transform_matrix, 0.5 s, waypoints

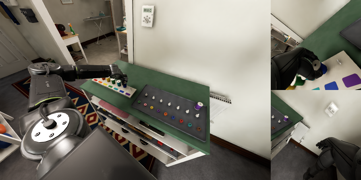R 375 -427 283, 0 0 -100, 100 0 0, 81, tips 13 -10 103, 18 89 104, 3 90 105, -11 90 102, -24 88 86. L 496 458 69, 0 0 -100, -94 -34 0, 23, tips 13 -21 104, 20 -57 105, 5 -56 105, -8 -36 47, -18 -35 43. Base. Head 38 46. Camera 116 49 558, 55 43 -72, 61 -79 0
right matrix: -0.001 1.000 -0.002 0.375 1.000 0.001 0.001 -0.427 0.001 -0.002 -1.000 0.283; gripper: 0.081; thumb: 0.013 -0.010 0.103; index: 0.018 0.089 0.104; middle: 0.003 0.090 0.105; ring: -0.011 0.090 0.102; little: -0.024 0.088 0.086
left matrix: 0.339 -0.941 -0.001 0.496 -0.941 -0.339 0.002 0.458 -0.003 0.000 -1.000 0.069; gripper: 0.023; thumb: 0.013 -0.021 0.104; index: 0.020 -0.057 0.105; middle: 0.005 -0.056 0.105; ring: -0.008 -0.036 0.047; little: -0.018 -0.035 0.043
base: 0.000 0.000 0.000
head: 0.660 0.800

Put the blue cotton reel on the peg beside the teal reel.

right matrix: -0.001 1.000 -0.001 0.375 1.000 0.001 0.001 -0.427 0.001 -0.001 -1.000 0.283
left matrix: 0.339 -0.941 0.000 0.496 -0.941 -0.339 0.002 0.457 -0.002 -0.001 -1.000 0.054; gripper: 0.009; thumb: 0.015 -0.039 0.099; index: 0.019 -0.047 0.102; middle: 0.005 -0.050 0.103; ring: -0.008 -0.036 0.046; little: -0.018 -0.036 0.043
head: 0.658 0.800
